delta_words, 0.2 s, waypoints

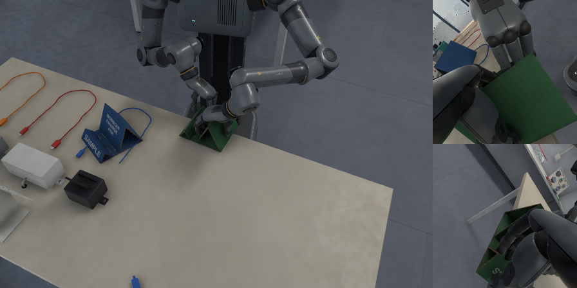R -33 961 952, -8 96 -26, 89 -5 -45, 25, tips 13 9 123, 24 51 122, 6 49 119, -14 58 121. L 5 957 859, 0 100 -2, 92 0 -40, 67, tips 14 -3 123, 27 -86 124, 6 -87 124, -16 -87 121. Camera 1771, 1 77 64, 100 -1 0

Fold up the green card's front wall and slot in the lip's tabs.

R left 5 down 8 away 1 tipaway 1 open 19t497478498i500497500m500496500r500501500 L down 9 tipaway 1 close 16t504485500i500505500m500503500r500502501
